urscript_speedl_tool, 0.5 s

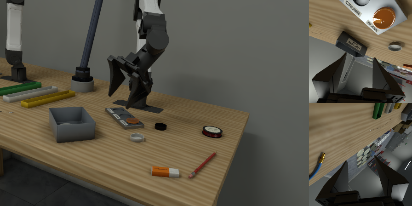R -741 204 1004, 33 64 -69, 81 -57 -15, 75. L -78 225 775, -56 72 -41, 76 24 -61, 75. Camera 1119, 3 28 96, 99 -12 0

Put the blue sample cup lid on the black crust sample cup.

speedl(in_tool([0.000, 0.000, 0.000, 0.00, 0.00, 0.00]), a=5) # right
rq_move(0) # right
speedl(in_tool([-0.042, 0.016, 0.030, -0.13, -0.14, 0.04]), a=5) # left
rq_move(53) # left
